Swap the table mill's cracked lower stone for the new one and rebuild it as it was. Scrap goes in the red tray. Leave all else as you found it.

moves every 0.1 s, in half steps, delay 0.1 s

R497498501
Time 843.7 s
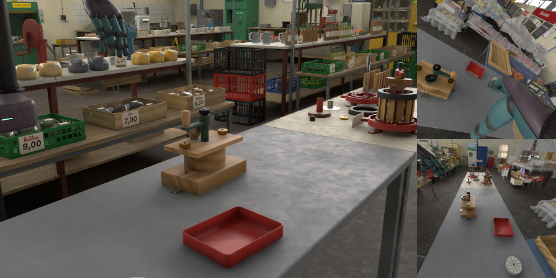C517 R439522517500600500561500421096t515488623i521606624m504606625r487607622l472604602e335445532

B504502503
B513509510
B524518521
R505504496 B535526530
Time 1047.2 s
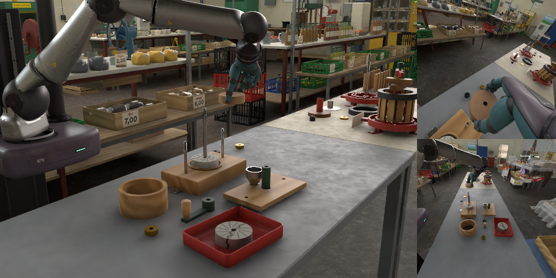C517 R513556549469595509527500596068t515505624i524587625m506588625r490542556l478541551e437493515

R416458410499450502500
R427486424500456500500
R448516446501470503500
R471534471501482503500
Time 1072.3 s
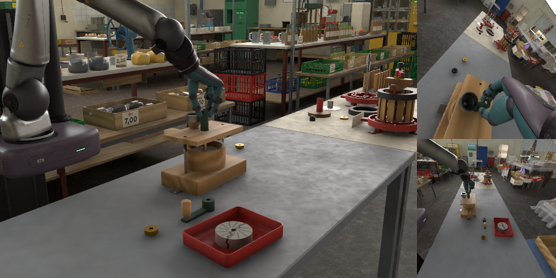C517 R495565529500600500580500560013t515532624i524559625m506560625r490543556l478542551e398470520

R497508501
hold
R496500500
hold
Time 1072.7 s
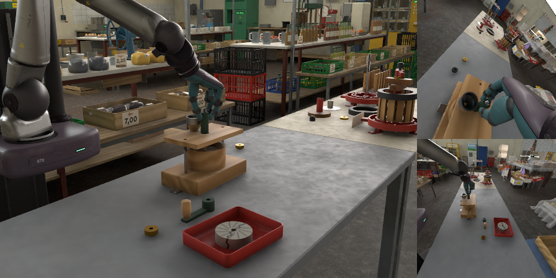C517 R495567529500600500580500560013t515532624i524559625m506560625r490543556l478542551e399471519

hold
hold
R498506499
R498518499
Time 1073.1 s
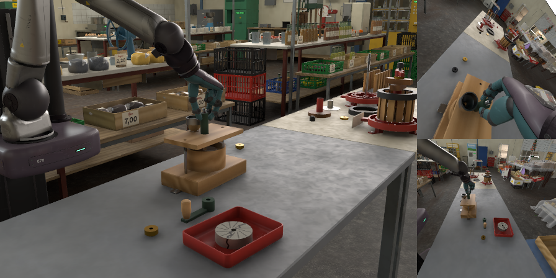C517 R495567529500600500580500560013t515532624i524559625m506560625r490543556l478542551e399471519

R497530501
R497532501
R496528500e517506499
R497520498
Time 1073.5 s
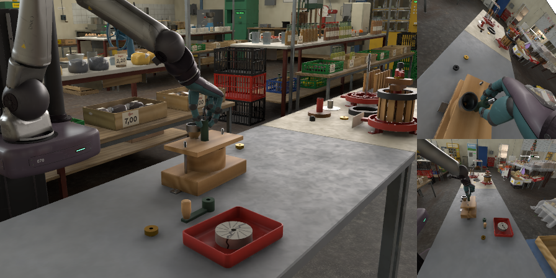C517 R495573529500600500580500560013t515532624i524559625m506560625r490543556l478542551e402471518

R496512500
hold
R497500501
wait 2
Rt501510497i499495498m500495498
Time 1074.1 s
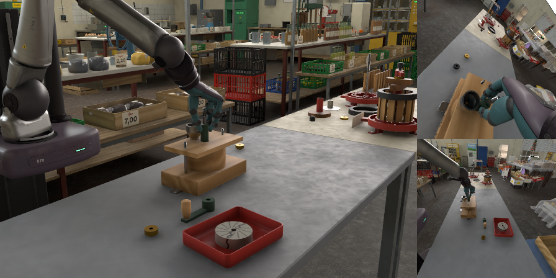C517 R495575529500600500580500560013t515532624i524559625m506560625r490543556l478542551e403472518

R497496501t501500500i500501500m500499500
R498484499t500498500i500502500m500502500
R498468499t500496500i500504500m500504500
R498438499t500490500i500511500m500511500r500499502l500499501
R497410498t500483500i500518500m500518500r500496503l501498505
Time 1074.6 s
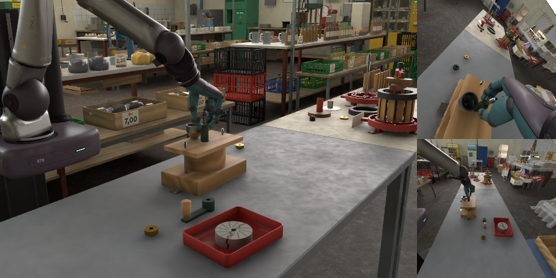C517 R495572529500600500580500560020t515528624i524563625m506563625r490543556l478542551e402472518

R493384491t500488500m500514500r500499505l500499503
R489372479i500508500r500499504l501498505
R481376454500498500500i500502500r499501505l500500503
R471394424l500500503
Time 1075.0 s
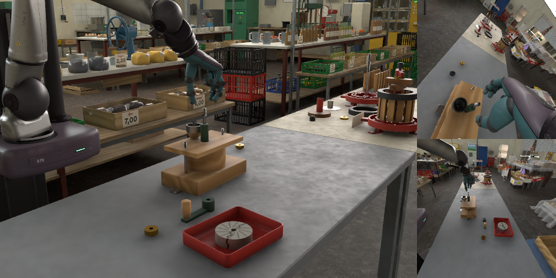C517 R494552526500600500580500560050t515514624i524579625m506579625r490541561l478540556e394469522

R461430393500496500500r500500503l500500502
R454466375500494500500
R450502365502492501500r500500502
R451528364502492501500r500499501l501500501
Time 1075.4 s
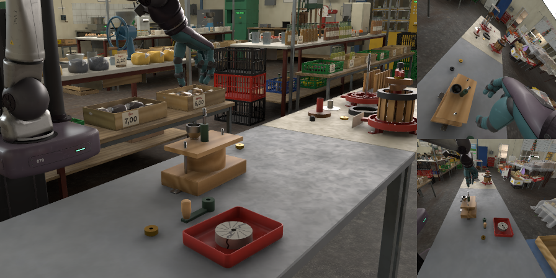C517 R488540508500600499578500562050t515514624i524579625m506579625r490541565l478540558e389468522

R451550366500494500500
R453562372500494500500l501499501
R453574379500494500500
R456582383500494500500
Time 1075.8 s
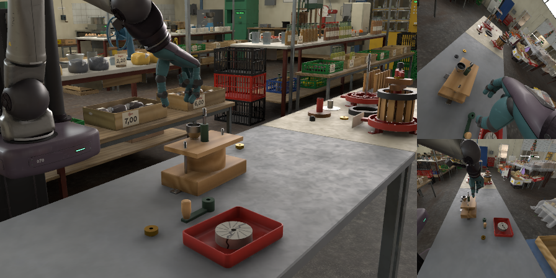C517 R479549484500600500576500565050t515514624i524579625m506579625r490540566l479539560e393470515

R459590389500494500500e546528434
R460596395500494500500
R462606403
R465612410498496499500
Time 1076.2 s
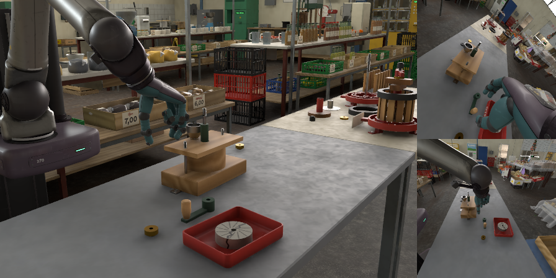C517 R472566465500600501573499568050t515514624i524579625m506579625r490540566l479539560e401474503

R472622423
R476626439498496499500
R484624460
R489612479e533550448
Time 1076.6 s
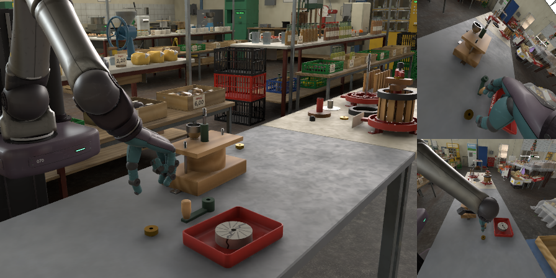C517 R468587451500600501572499570050t515514624i524579625m506579625r490540566l479539560e408483488

R494586494
R497558501
R499530502
hold
